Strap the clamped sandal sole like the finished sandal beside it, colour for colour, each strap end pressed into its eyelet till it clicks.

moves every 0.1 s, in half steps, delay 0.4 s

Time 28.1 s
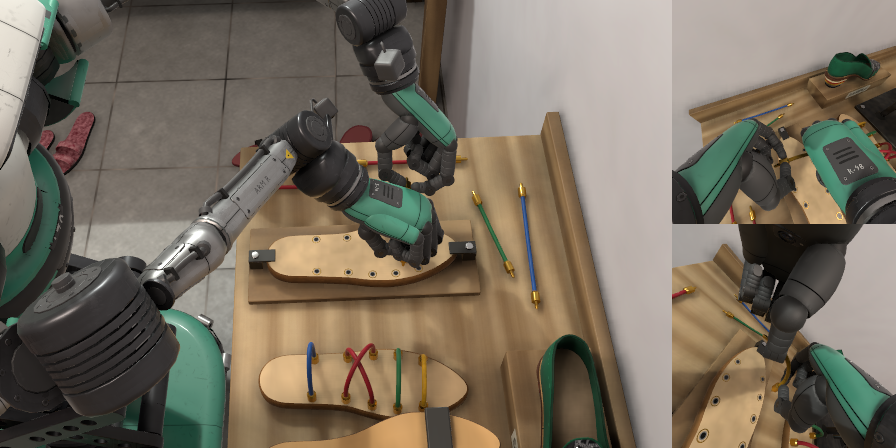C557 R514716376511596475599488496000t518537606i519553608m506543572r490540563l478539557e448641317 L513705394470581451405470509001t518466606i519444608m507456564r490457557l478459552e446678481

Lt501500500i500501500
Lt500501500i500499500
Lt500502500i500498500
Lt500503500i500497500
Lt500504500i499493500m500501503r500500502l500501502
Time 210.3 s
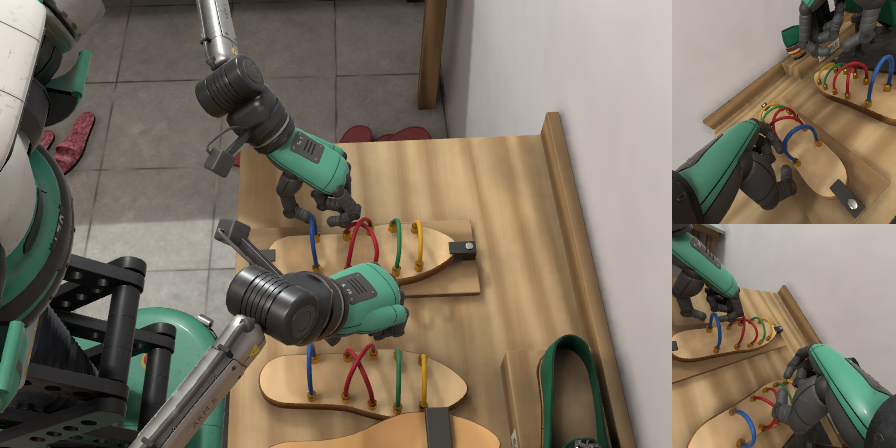C557 R499705348500600500580500560007t517531607i518563608m506543574r490541566l478539560e426660268 L487719396499598483403503523009t518469607i517435608m506456574r490460566l478460559e436670491

L542462564514528496500
L542462568514528496500i500501500
L540462566514528496500
L534468556512524498500
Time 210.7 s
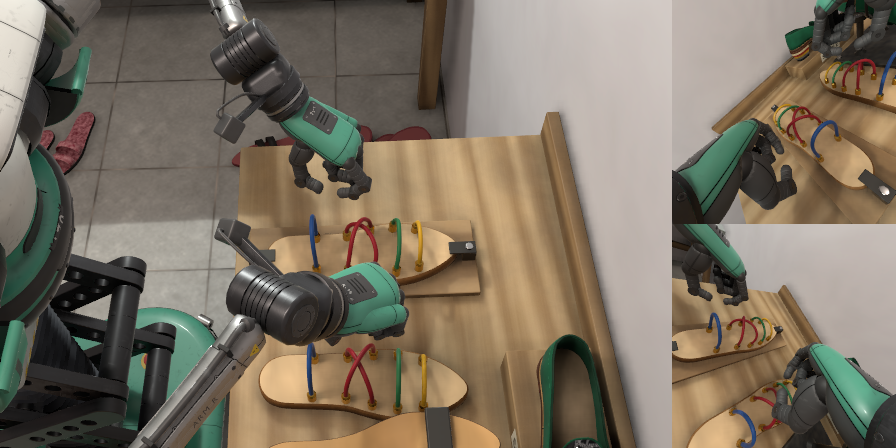C557 R499705348500600500580500560007t517531607i518563608m506543574r490541566l478539560e426660268 L491714405499599488406503533008t518469607i518436608m506457574r490460566l479461560e430669495

L524478538510516498500
L514486522506510498500
hold
hold
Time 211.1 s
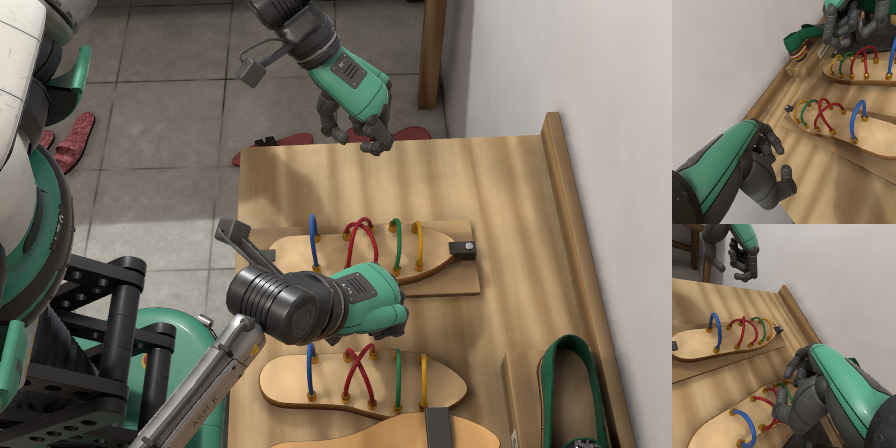C557 R499705348500600500580500560007t517531607i518563608m506543574r490541566l478539560e426660268 L499707418499600497414501551008t518469607i518437608m506457574r490460566l479461560e426669498

hold
L500500500
hold
hold
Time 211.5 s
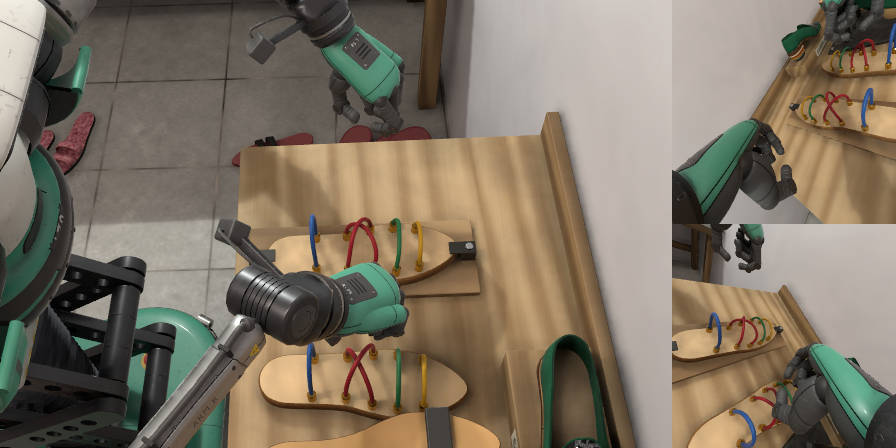C557 R499705348500600500580500560007t517531607i518563608m506543574r490541566l478539560e426660268 L501705421500600500416500555008t518469607i518437608m506457574r490460566l479461560e426669498

hold
hold
hold
hold
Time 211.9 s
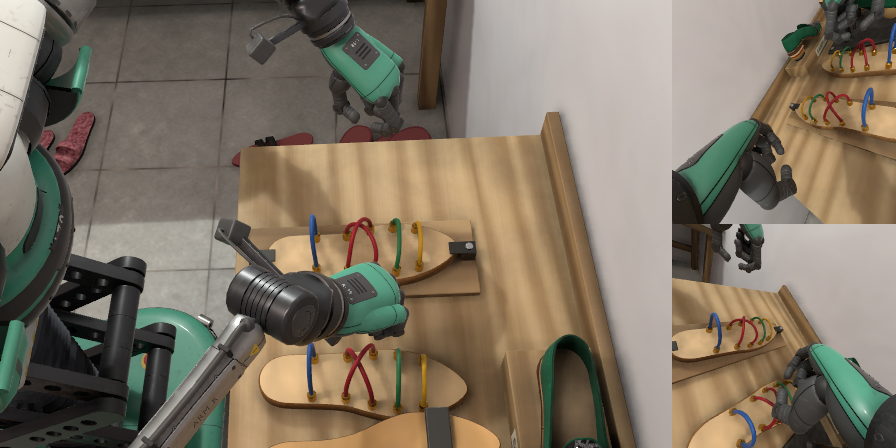C557 R499705348500600500580500560007t517531607i518563608m506543574r490541566l478539560e426660268 L501705421500600500416500554008t518469607i518437608m506457574r490460566l479461560e426669498

hold
hold
hold
hold
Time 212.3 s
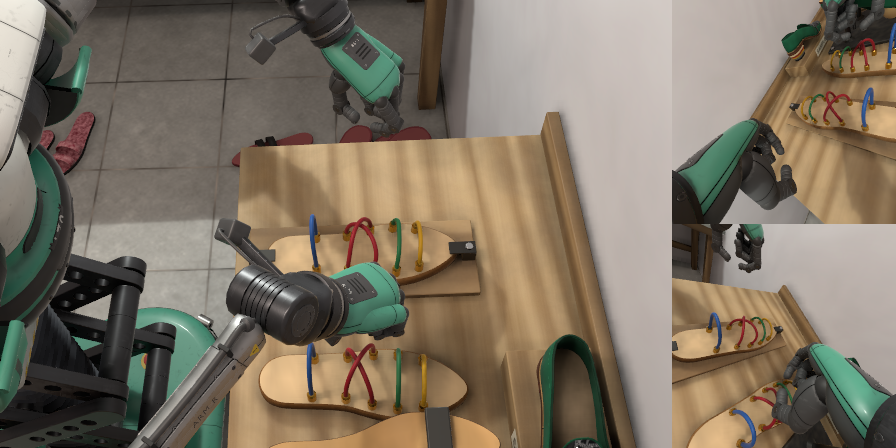C557 R499705348500600500580500560007t517531607i518563608m506543574r490541566l478539560e426660268 L501705421500600500416500554008t518469607i518437608m506457574r490460566l479461560e426669498

done
